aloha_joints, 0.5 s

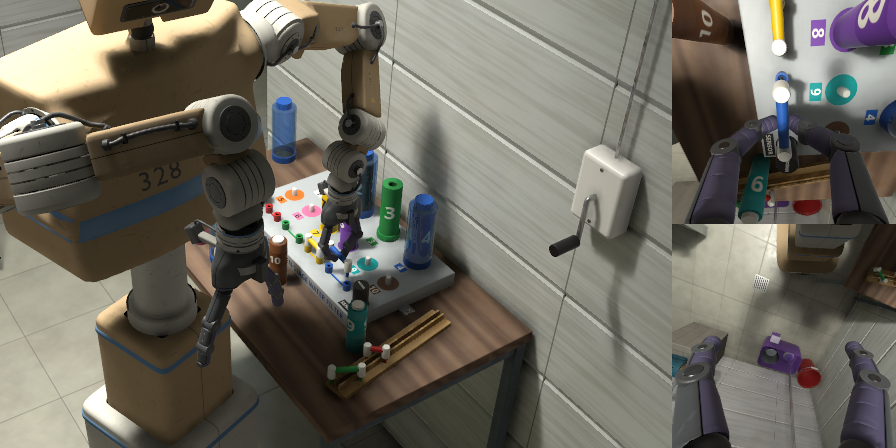R joints 125 22 -103 102 -84 31 79, 367 -180 505, 0 0 -100, 0 100 0, 126, tips 0 -74 146, 0 74 147. L joints -15 74 -48 116 -33 -38 -10, 98 416 112, 0 0 -100, 34 94 0, 5, tips 0 10 145, 0 -12 146. Torso joints 699. Base. Camera 1010 -875 1410, -46 64 -61, 79 61 4
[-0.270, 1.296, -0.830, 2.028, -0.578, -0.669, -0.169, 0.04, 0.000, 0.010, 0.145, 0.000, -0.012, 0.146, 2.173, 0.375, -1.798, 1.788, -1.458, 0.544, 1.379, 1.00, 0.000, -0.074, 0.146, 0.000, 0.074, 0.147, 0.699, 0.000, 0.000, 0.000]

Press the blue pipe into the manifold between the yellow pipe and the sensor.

[-0.272, 1.276, -0.833, 1.997, -0.564, -0.661, -0.178, 0.00, 0.000, -0.002, 0.140, 0.000, 0.006, 0.138, 2.173, 0.376, -1.797, 1.789, -1.457, 0.544, 1.380, 1.00, 0.000, -0.074, 0.146, 0.000, 0.074, 0.147, 0.699, 0.000, 0.000, 0.000]
